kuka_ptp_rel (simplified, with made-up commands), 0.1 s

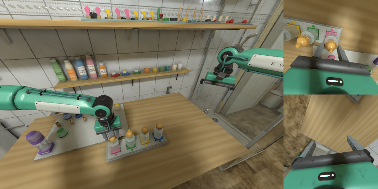R joints 132 54 -122 96 -67 90 -117, 581 -364 1168, 0 0 -100, 47 88 0, 110. L joints 109 44 -111 129 96 -76 100, 430 164 1002, 0 0 -100, -32 95 0, 46. Torso joints 648. Base. Camera 144 2 1459, 83 2 -55, 3 -100 0

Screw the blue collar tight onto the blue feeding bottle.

L: PTP_REL {A1 0.94, A2 0.25, A3 0.89, A4 -0.06, A5 1.49, A6 -0.92, A7 -0.41}
